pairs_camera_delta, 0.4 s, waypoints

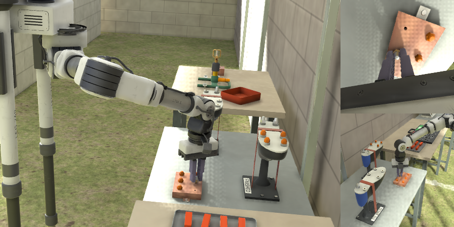R 80 195 1489, -5 94 33, -90 10 -42, 13. Base. Camera 1390, 5 -94 -32

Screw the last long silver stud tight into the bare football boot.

position x=-31 y=-81 z=+1 rotation rx=+0.9 ry=-18.0 rz=-6.3 grip=-13 | base forward=+0 left=+0 turn_left=+0.0
